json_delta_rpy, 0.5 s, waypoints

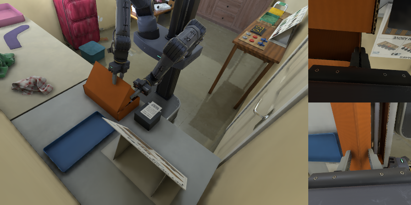R 549 46 191, 18 0 -98, -98 0 -18, 40. L 542 146 133, 99 -1 -11, 1 100 1, 2. Base. Camera 1028 587 868, -56 -33 -76, -63 77 13

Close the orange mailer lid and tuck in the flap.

{"right": {"position": {"x": 3.8, "y": -0.4, "z": -2.9}, "rotation": {"roll": -0.3, "pitch": -9.4, "yaw": 0.0}, "grip": 0.27}, "left": {"position": {"x": 0.1, "y": -0.2, "z": 0.4}, "rotation": {"roll": -0.1, "pitch": 0.5, "yaw": 0.0}, "grip": 0.00}, "base": {"forward": -0.1, "left": 0.0, "turn_left": 0.0}}
